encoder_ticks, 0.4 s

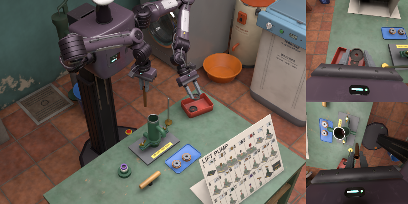R joints 141 24 -110 124 -65 39 -92, 345 -51 318, 0 -1 -100, -97 -23 0, 15. L joints 78 83 -111 137 -16 -43 -83, 446 222 133, 70 -14 -70, -20 -98 0, 43. Torso joints 752. Base. Camera 1274 -976 1547, -48 51 -71, 74 67 -3
3653,2321,797,3462,1308,2493,996,15,2936,2998,782,3602,1871,1560,1100,43,752,0,0,2048

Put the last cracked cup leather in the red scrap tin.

3652,2322,797,3463,1309,2493,997,0,2940,2922,700,3540,1944,1411,1222,28,753,0,0,2048
